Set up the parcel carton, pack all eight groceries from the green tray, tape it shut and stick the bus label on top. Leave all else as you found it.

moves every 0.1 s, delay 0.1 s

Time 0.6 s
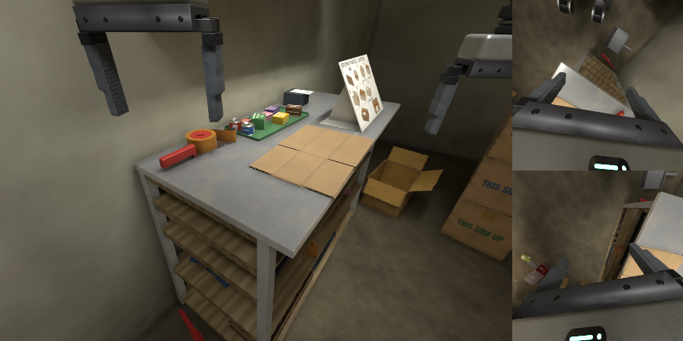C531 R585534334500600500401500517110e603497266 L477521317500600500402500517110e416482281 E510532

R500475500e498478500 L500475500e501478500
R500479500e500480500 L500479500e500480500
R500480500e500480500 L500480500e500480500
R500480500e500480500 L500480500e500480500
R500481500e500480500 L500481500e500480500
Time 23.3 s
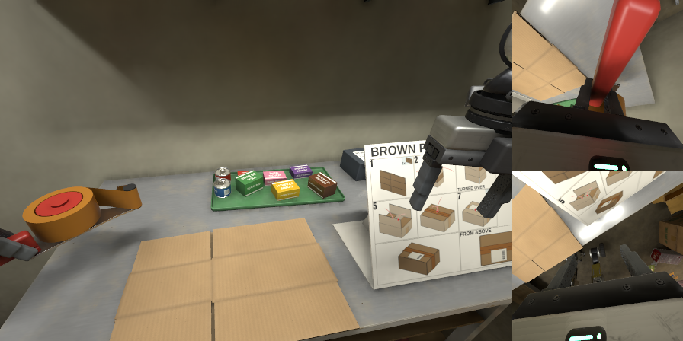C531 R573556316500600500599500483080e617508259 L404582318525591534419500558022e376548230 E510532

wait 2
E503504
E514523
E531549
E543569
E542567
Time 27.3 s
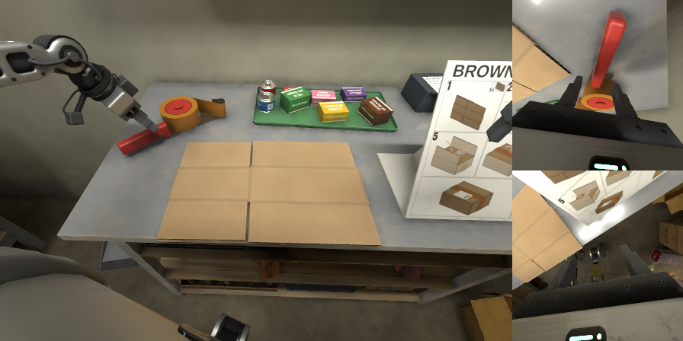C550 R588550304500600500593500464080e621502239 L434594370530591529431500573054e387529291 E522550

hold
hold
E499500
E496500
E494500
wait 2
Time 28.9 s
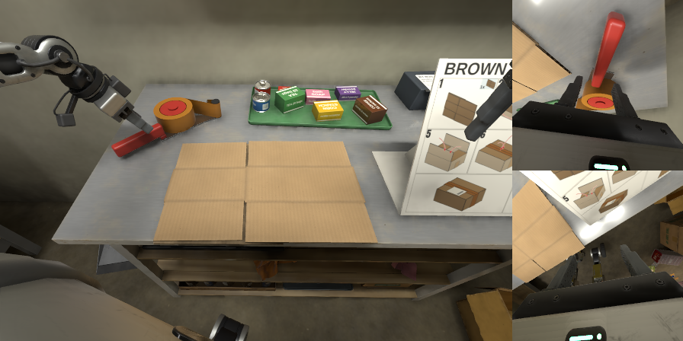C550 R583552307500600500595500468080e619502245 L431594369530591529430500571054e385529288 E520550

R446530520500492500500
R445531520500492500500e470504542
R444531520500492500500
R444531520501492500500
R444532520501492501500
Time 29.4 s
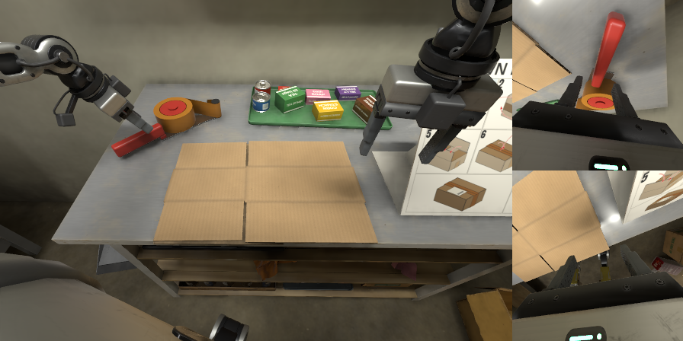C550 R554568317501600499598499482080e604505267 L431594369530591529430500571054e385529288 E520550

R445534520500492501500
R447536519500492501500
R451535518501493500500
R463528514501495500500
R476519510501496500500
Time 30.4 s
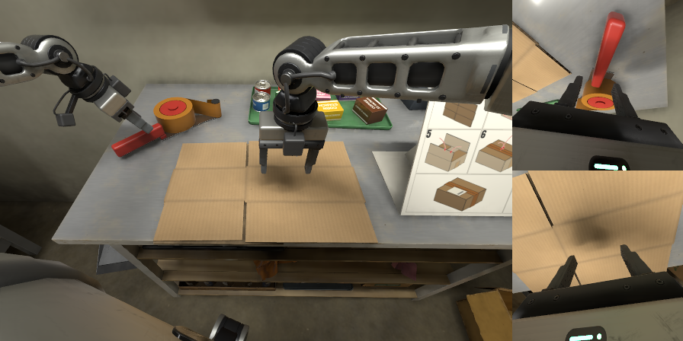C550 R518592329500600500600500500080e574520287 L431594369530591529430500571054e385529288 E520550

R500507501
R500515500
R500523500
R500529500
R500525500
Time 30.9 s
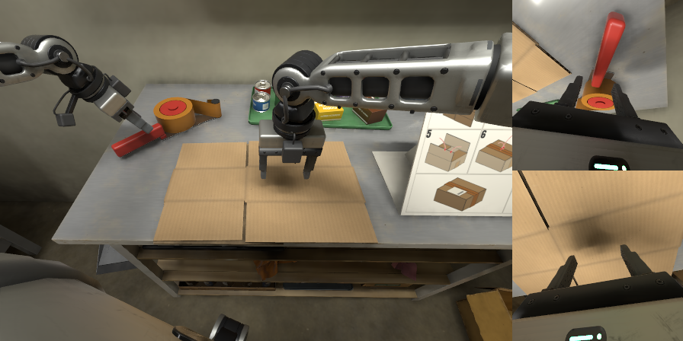C550 R518598329500600500600500500080e573523288 L431594369530591529430500571054e385529288 E520550

R500518500
R500511500
R500506500
R500505500
hold
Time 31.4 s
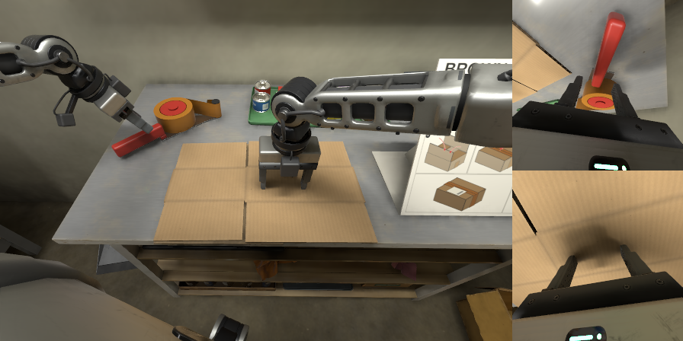C550 R518606330500600500600500500080e572528289 L431594369530591530430500571054e385529288 E520550

hold
R497505500
R493505500
R486506500 L500500501
R482506500
R484505499
R489505499
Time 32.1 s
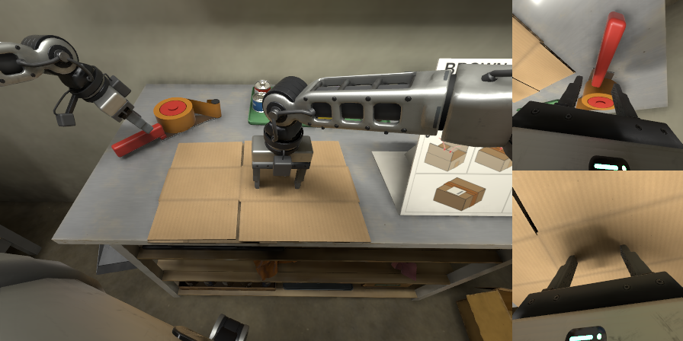C550 R513606330500600500600500500079e568528289 L431594369530591529430500571054e385529288 E520550

R494500499
R497493499
R499481500
R500473500
R500476500
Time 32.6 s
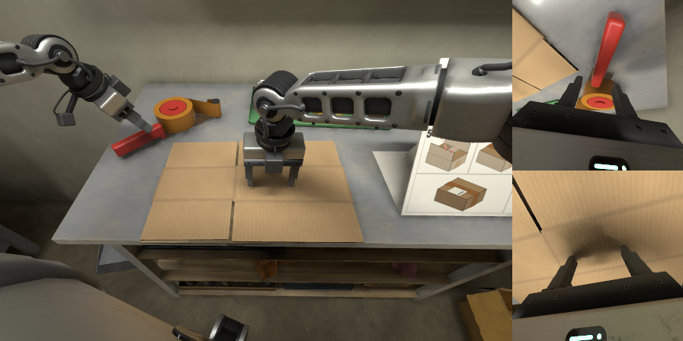C550 R510603330500600500600500500080e567526289 L431594369530591529430500571054e385529288 E520550

R500485500
R500492500
hold
hold
hold
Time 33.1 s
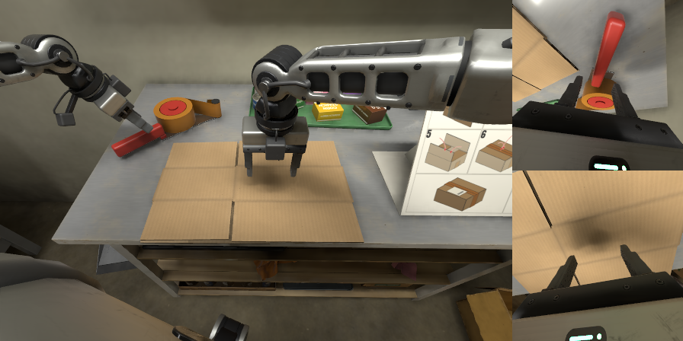C550 R510595330500600500600500500080e567522289 L431594369530591529430500571054e385529288 E520550

E505505
E515517
E523527
E521524
hold
hold
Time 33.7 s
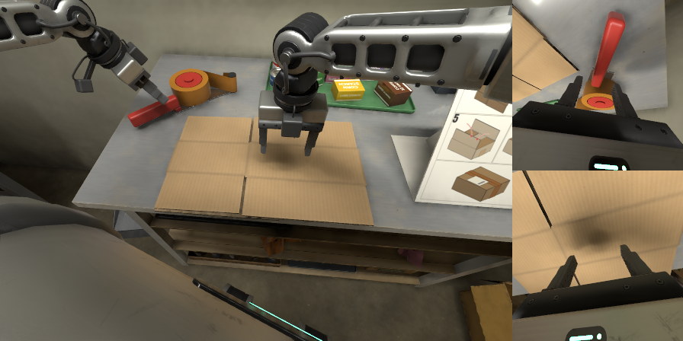C555 R518594330500600500600500492080e572521285 L442592375532591527436500577054e390527299 E525555

hold
hold
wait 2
R504499500500500501500 L500497498500507501460
R508498500500500502500e509496497 L500494496501515502460
R514496500500500503500 L500490493501526505460
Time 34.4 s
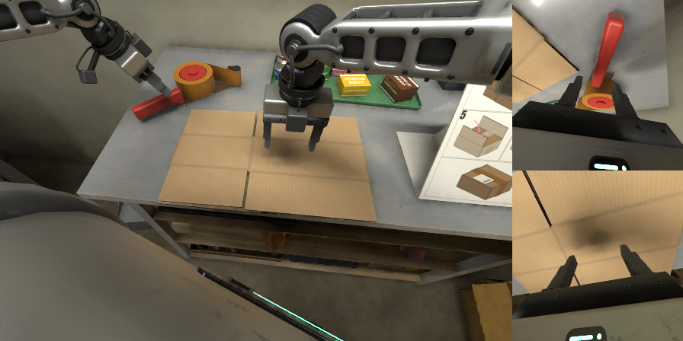C556 R520593330500600500600500491080e573521284 L444591376533591525440500580042e391527300 E526556

R519494500501499503500 L500489489501535507486
R522492500501499503500 L502489486502539507500
R522492500500500503500 L502491483503540507500
R522492500500500503500 L503494481504540508500
R522493500500500503500 L505497479505540508500
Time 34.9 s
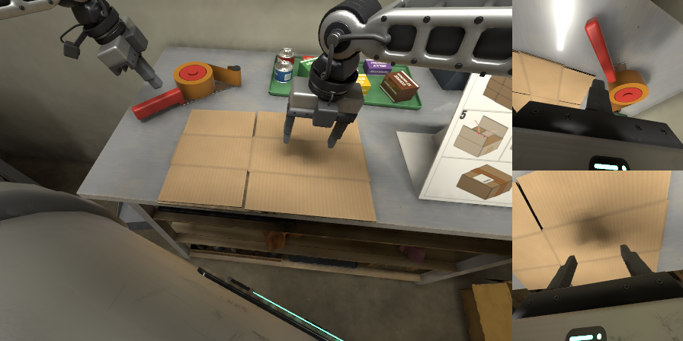C556 R530590330494600501599506491080e583518280 L444586370533594507499492600000e392526302 E526556

R522492500500500503500 L506498478505539508500
R523492499500500503500 L505499476504539508500
R523491499500500503500 L506500475504539508500
R522492499500500503500 L506500474505539507500
R522492499500500502500 L504499474505539507500
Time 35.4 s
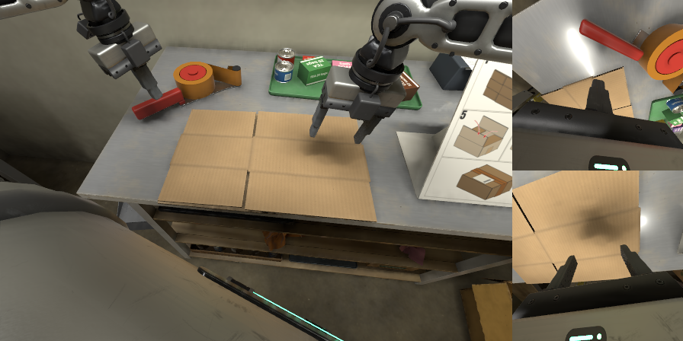C556 R542585330488599501599512491080e594517274 L447585357518598496569490572000e393525303 E526556

R523492499500500502500 L503499474504538507500
R523492499500501502500 L502498474504538507500
R521493498500501503500 L501496475505536506500
R516495498 L500496481504528504500
R511497499500500501500 L500497488502519502500
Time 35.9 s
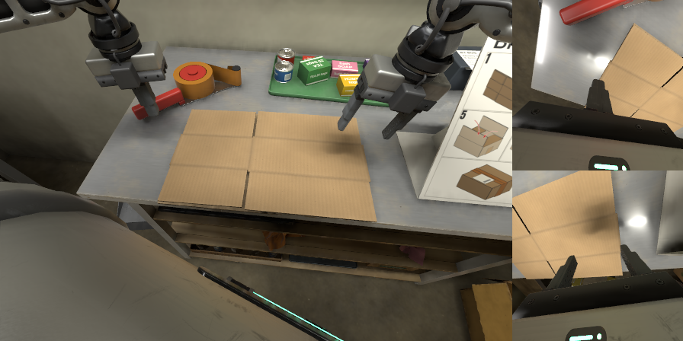C556 R555581329483599502598517491080e602517268 L449584343503600498600498508000e391526299 E526556

R505499500 L500498494501509501500
L500499498
hold
hold
R500509500 L500509500
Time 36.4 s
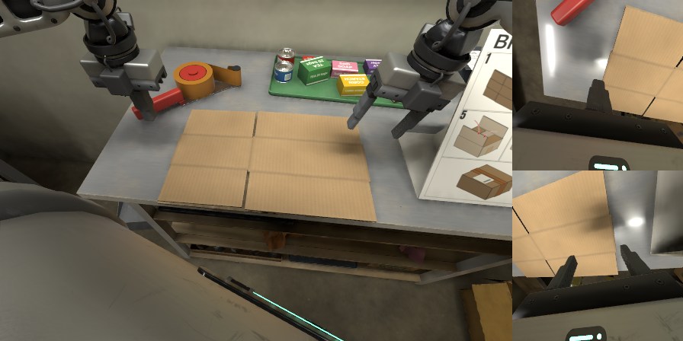C556 R557580329482598502598518491080e604517267 L449583340500600500600500490000e390527298 E526556

R500519500 L500519500
R500532500 L500532501
R500541500 L500541501500501500500
R500539500 L500539501
R500531500 L500531500
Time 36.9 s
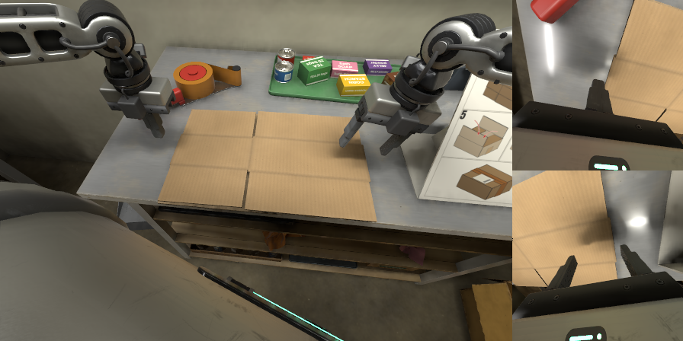C556 R557595329482598501598518491080e604524268 L449598340500600500599500490000e390528299 E526556

R500521500 L500521500
R500514500 L500514500500500500500
R500509500500501500500 L500509500
R500506500 L500506500
R498503500 L502502500
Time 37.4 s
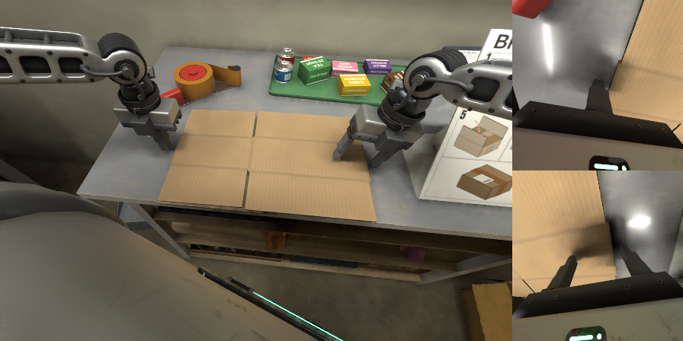C556 R557605329482598501598518490080e603530269 L449607340500600500599500490000e392529302 E526556

R496501500 L504500500
R493500500 L507500499
R491500501 L509500499
R492500501 L508500499
R495499501 L506500499
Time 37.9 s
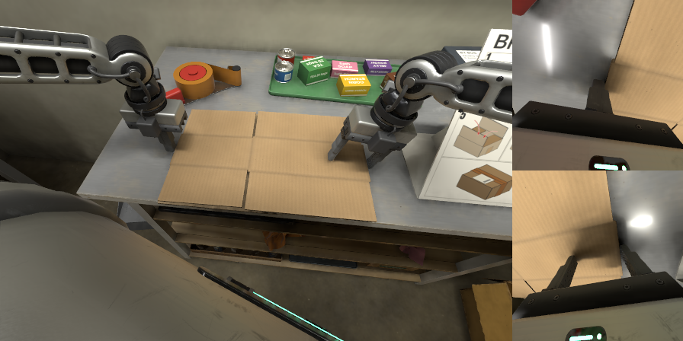C556 R554605329482598501598518490080e601530270 L452607340500600500599500489000e394529304 E526556

R497495500
R497490500501500501500
R497483500501500502500
R497477501500500503500
R497475501 L503500500
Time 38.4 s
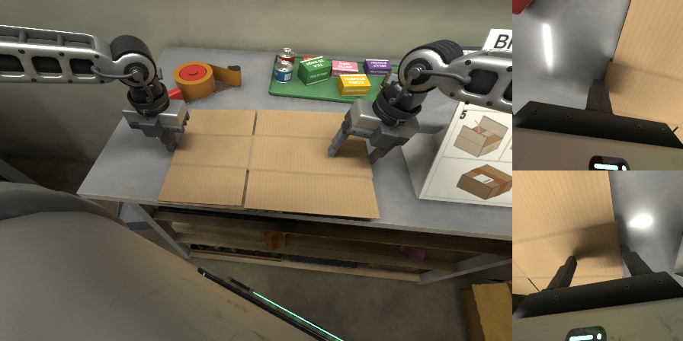C556 R554600329482598502598518490081e602528270 L453608340499600500599501490000e394529305 E526556

R496475500501499502500
R495475500501500503500 L504500499
R494475501500500503500 L506500499
R493475501500500503500 L508500499
R490474501500500503500 L510500499
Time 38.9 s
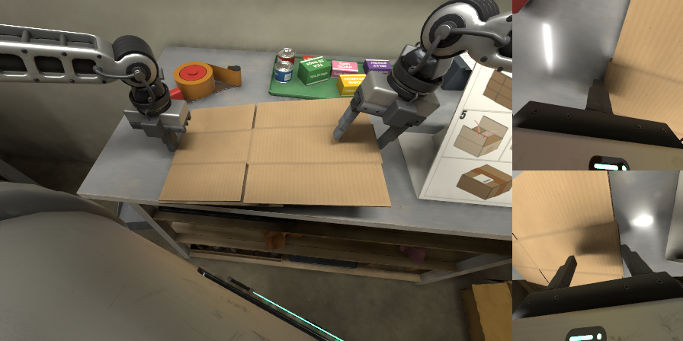C556 R553587329479598502597521490082e603522268 L453608340499600500600501490000e395529306 E526556

R488474501 L514500498
R484475501500499504500 L517500498500501497500
R483480501501499504507e495490503 L519500498499501492500
R482486501501499505500e496493502 L520499498499501487500
R480490501 L521499498499501485500
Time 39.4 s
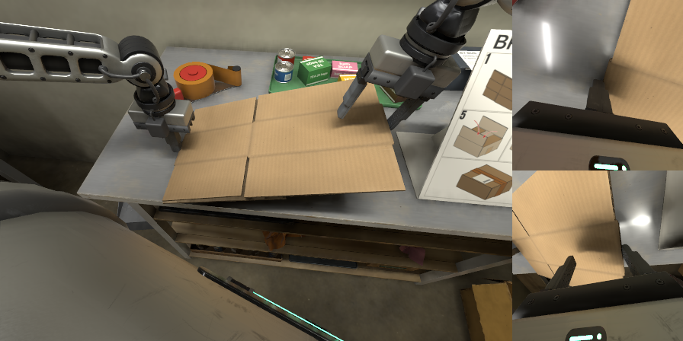C556 R552574330481598503598519489085e602515268 L456608339501600499600499491000e396529307 E526556

R479491501 L523498498499501484500
R477493501 L525497497499501483500
R476494501 L529497497499502482500
R475495501 L532497496499502481500
R480497501 L526498498499501483500
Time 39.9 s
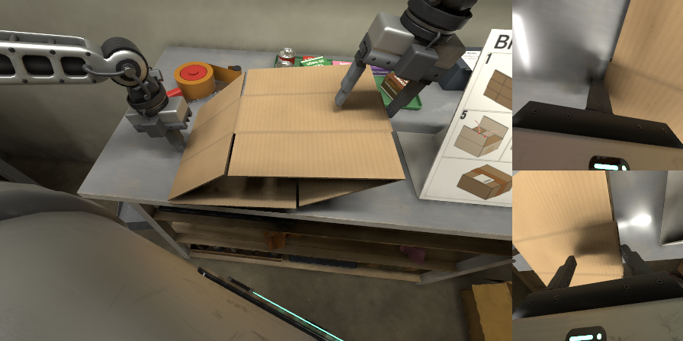C556 R546568330479598502597522491081e600511269 L462607339522598498597478490000e393529302 E526556

R490493501 L512498499499500485500
R491492500 L510498499499500486500
R493493501500500500510 L509499499499500488500
R493494501 L509499499499500489500
R492495501500500500489 L510499498498500488500
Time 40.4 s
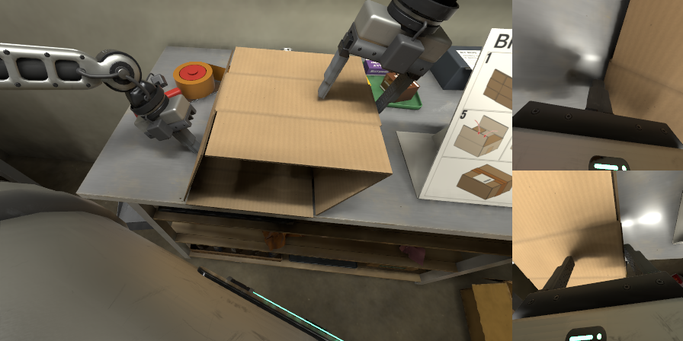C556 R541565330476597502597524490091e597511271 L468607338545589496589455491000e391529300 E526556

R492497501 L511499498498500487500
R492498501 L511499499499500487500
R492498501 L511499499499500487500
R492500501 L511499498499500487500
R492503501 L511498499499500487500
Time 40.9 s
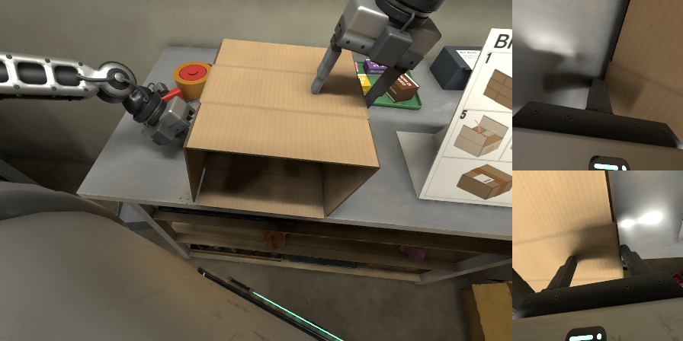C556 R537563331476597502597524490081e595510272 L474606337564576494576435492000e391530299 E526556

L508499499499500491500
hold
hold
hold
R497505500 L497495500500501501500
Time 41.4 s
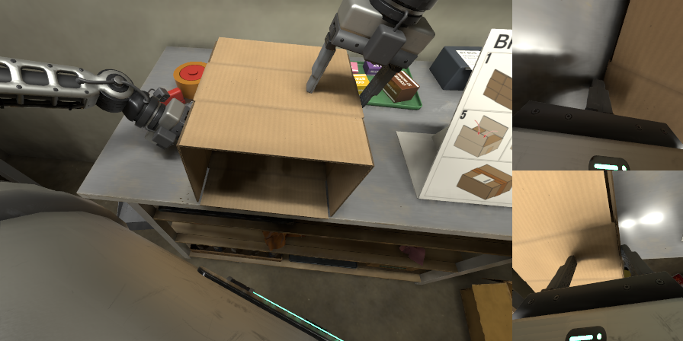C556 R535563331476597503596525490081e594510273 L476606337572570493569428493000e391531300 E526556

R493505500 L490490501500501502500
R488506501 L479483503501500504500
R483505502 L471478503501500506500
R481505502 L472477502500500507500
R481507502 L476477502500500507500
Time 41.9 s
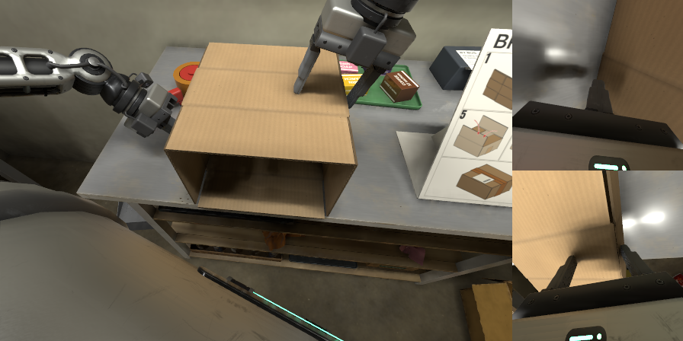C556 R529564332476597503596525490081e590510275 L466598338566575494574433492000e387529293 E526556

R481509502e493502503 L479477503500500507500e493501484
R482511502e487503507 L479477503500500507500
R483513503 L479476503501500507500e495502489
R484514503 L479477502500500507500
R486516502 L481476502500500507500
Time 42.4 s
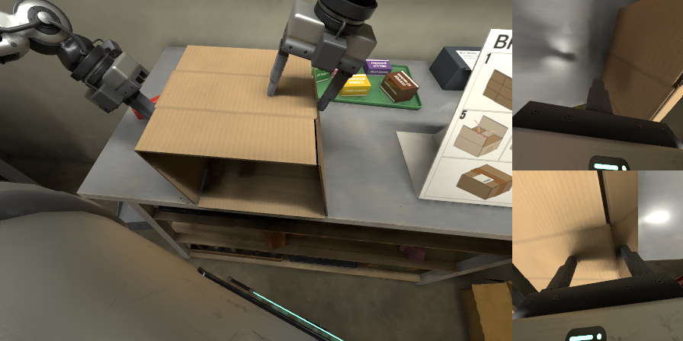C556 R518566333475597503596525490081e583511279 L454585339556583495582444492000e384529284 E526556

R487517502 L482476503501501507500
R488518502 L482477503501501507500
R490519502 L484478503500500507500
R493515502 L488483502500500505500
R495509501 L492488501500500503500
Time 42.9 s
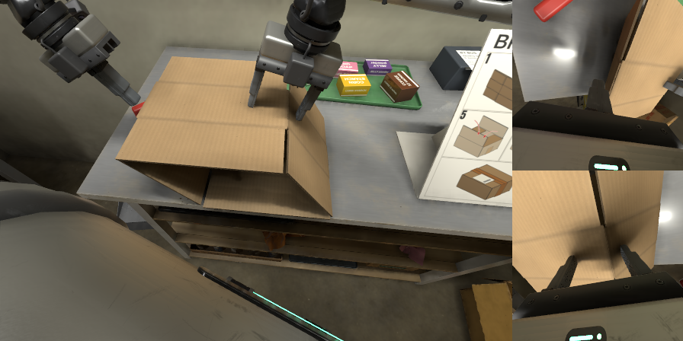C556 R510573333475597502596525490080e577514282 L445572340545589496589455491000e382528281 E526556

L496494500500500502500
hold
hold
R501501500
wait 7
R502501500
R505497500
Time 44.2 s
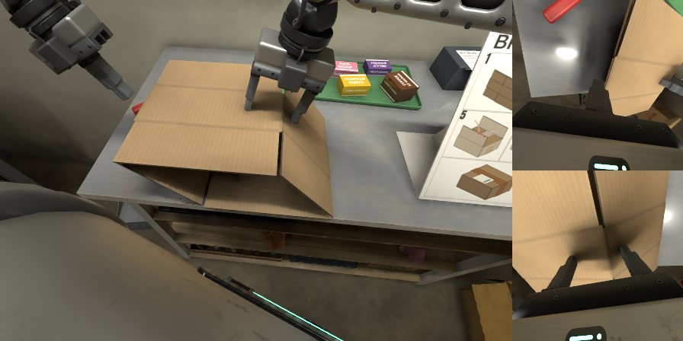C556 R509575334475597502596525490080e575515283 L443570340543590496590457491000e383528281 E526556

R510492499
R517486498
R523482498
R528482497
R531483496
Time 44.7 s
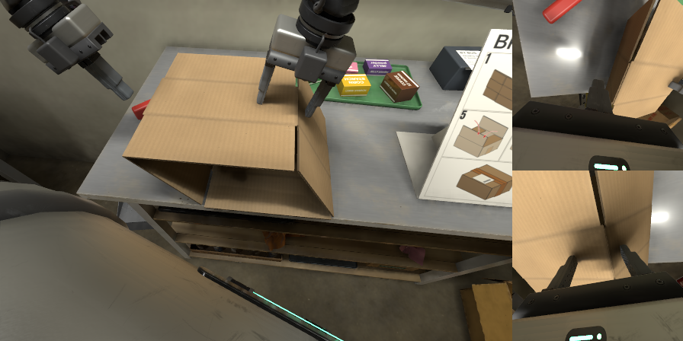C556 R516569333476597503597524490080e580512280 L443570340543590496590457491000e382528281 E526556

R535486496
R536488497
R532485497
R525480497
R515470498
